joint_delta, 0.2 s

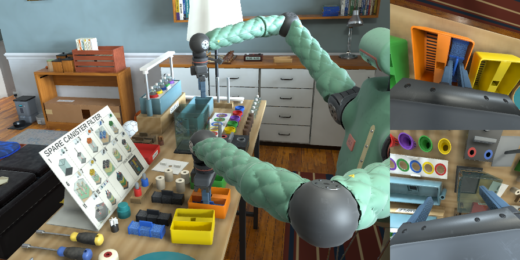R joints -16 121 26 111 -61 85 -149, 641 -476 247, 0 0 -100, 0 100 0, 110. L joints 105 39 -103 115 -81 82 -126, 683 84 44, -1 0 -100, 33 94 0, 13. Torso joints 594. Base. Camera 755 1066 717, -4 -92 -39, -100 7 -5

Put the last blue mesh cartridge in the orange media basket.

R501499500501500500500500 L506501507499509508498506
